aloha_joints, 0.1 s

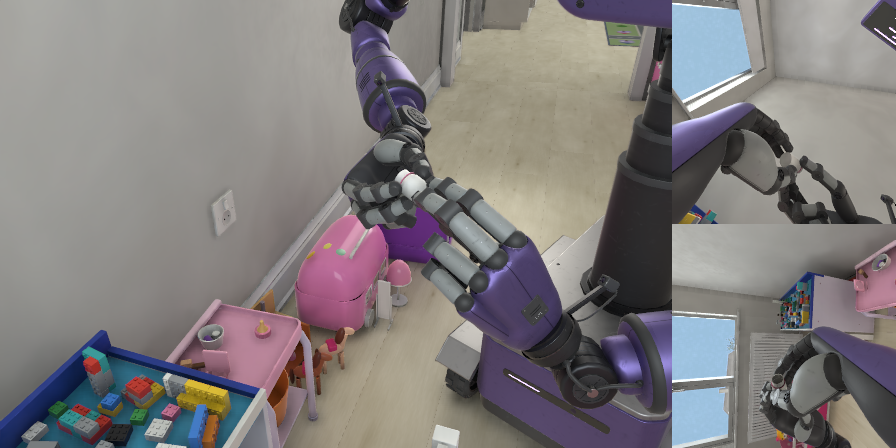R joints -2 61 -41 129 90 25 70, 560 -218 693, 40 86 31, 84 -21 -49, 25, tips 27 56 217, 42 107 219, 11 108 219, -17 75 98, -39 74 89. L joints 23 9 -53 77 5 59 69, 566 -160 682, -3 -94 33, -62 -24 -75, 31, tips 27 -56 216, 41 -112 218, 11 -114 218, -17 -71 112, -37 -69 101. Torso joints 244. Camera 1165 252 1078, -59 -62 -51, -71 70 -4
[0.402, 0.155, -0.918, 1.341, 0.090, 1.036, 1.198, 0.18, 0.027, -0.056, 0.216, 0.041, -0.112, 0.218, 0.011, -0.114, 0.218, -0.017, -0.071, 0.112, -0.037, -0.069, 0.101, -0.043, 1.061, -0.712, 2.244, 1.567, 0.444, 1.216, 0.15, 0.027, 0.056, 0.217, 0.042, 0.107, 0.219, 0.011, 0.108, 0.219, -0.017, 0.075, 0.098, -0.039, 0.074, 0.089, 0.244]

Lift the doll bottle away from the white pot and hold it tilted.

[0.403, 0.150, -0.919, 1.342, 0.088, 1.029, 1.194, 0.20, 0.026, -0.049, 0.218, 0.041, -0.110, 0.219, 0.011, -0.112, 0.219, -0.017, -0.070, 0.115, -0.036, -0.069, 0.104, -0.043, 1.061, -0.712, 2.245, 1.568, 0.443, 1.215, 0.06, 0.028, 0.071, 0.213, 0.040, 0.098, 0.216, 0.011, 0.101, 0.217, -0.018, 0.076, 0.097, -0.038, 0.073, 0.089, 0.244]
